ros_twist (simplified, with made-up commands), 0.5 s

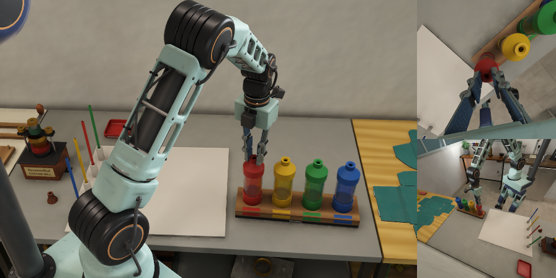R 536 51 202, 0 0 -100, 13 -99 0, 23. Base. Camera -258 -501 1058, 57 52 -64, 65 -76 -3

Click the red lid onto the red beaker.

twist: {linear: {x: 0.000, y: 0.000, z: 0.003}, angular: {x: 0.00, y: 0.01, z: 0.00}}
gripper: {position: 0.037}
cmd_vel: {linear: {x: 0.000, y: 0.000}, angular: {z: 0.000}}
